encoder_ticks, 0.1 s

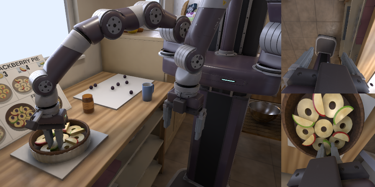R joints 18 69 16 46 -1 49 123, 571 -356 60, -1 -1 -100, -64 77 0, 21. L joints -33 20 40 98 0 22 33, 350 2 143, 0 0 -100, 0 -100 0, 94. Torso joints 779. Base. Camera 849 201 502, -74 -53 -42, -59 81 0
2251,2834,2234,2567,2039,2606,3444,21,1674,2271,2498,3168,2048,2303,2421,94,779,0,0,2048

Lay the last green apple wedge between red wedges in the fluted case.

2250,2836,2237,2568,2039,2596,3445,35,1674,2270,2498,3168,2048,2303,2421,94,779,0,0,2048
